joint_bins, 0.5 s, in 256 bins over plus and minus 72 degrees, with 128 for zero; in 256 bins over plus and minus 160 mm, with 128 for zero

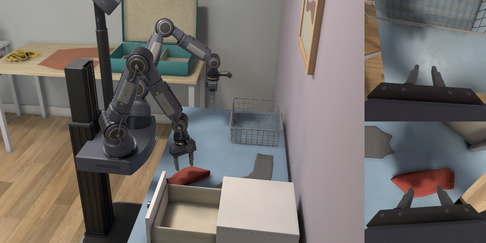R joints -32 30 -34 126 -4 26 59, 371 -186 862, 6 4 -100, -80 -60 -7, 60. L joints 9 21 -10 99 -19 56 -4, 436 359 942, 0 0 -100, 5 -100 0, 33. Torso joints 500. Base. Camera 649 -1665 1892, -17 87 -47, 98 18 -1

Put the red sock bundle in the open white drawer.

139 142 136 129 132 112 124 140 128 128 128 128 128 128 128 75 128 128 128 128
